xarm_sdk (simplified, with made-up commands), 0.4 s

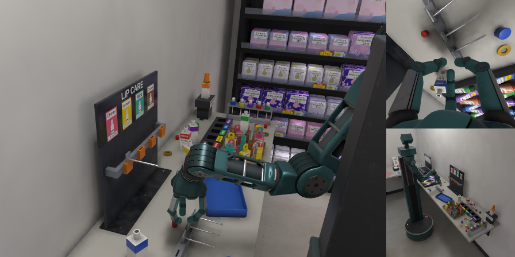R 0 438 119, 1 9 -100, -87 -49 -5, 19, tips 0 -18 153, 16 9 152, -16 9 152. Base. Camera -679 244 708, 88 23 -41, 28 -96 5
arm.set_servo_cartesian([0.5, 438.2, 119.1, -177.1, 4.3, -60.7])
arm.set_gripper_position(112)
arm.move_thumb(0.0, -18.0, 152.7)
arm.move_index(15.6, 9.0, 152.5)
arm.move_middle(-15.5, 9.0, 152.4)
base.move(0.0, 0.0, 0.0)

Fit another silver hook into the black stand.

arm.set_servo_cartesian([0.3, 438.2, 92.9, -177.1, 4.5, -60.7])
arm.move_index(15.7, 9.1, 152.4)
arm.move_middle(-15.4, 9.3, 152.4)
